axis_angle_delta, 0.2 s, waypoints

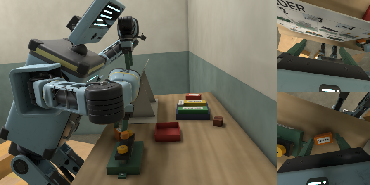R 309 -162 896, -19 -11 -98, -50 87 0, 73. L 324 170 1123, 0 0 -100, 0 -100 0, 110. Base. Camera 493 -1008 1261, -11 97 -24, 99 9 -8

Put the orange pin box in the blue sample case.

right position: 0.0 0.0 0.0; gripper: 4.3
base: 0.0 0.0 0.1
